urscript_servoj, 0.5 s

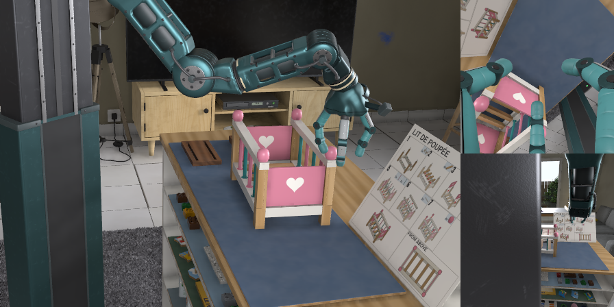R joints -31 33 80 18 -77 154, 517 306 264, 0 1 -100, -51 -86 -1, 69, tips 0 -43 153, 37 21 153, -37 22 152. Torso joints 834. Base. Camera 1214 -927 795, -59 72 -36, 76 65 4
servoj([-0.5465, 0.5721, 1.3982, 0.3216, -1.3399, 2.6797])
rq_move(136)
set_thumb([0.000, -0.043, 0.153])
set_index([0.037, 0.021, 0.153])
set_middle([-0.037, 0.022, 0.152])
set_torso([0.834])
set_base([0.000, 0.000, 0.0000])

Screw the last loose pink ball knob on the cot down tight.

servoj([-0.5390, 0.5766, 1.3921, 0.3241, -1.3430, 2.6718])
rq_move(135)
set_middle([-0.037, 0.022, 0.153])
set_base([0.000, 0.000, -0.0001])
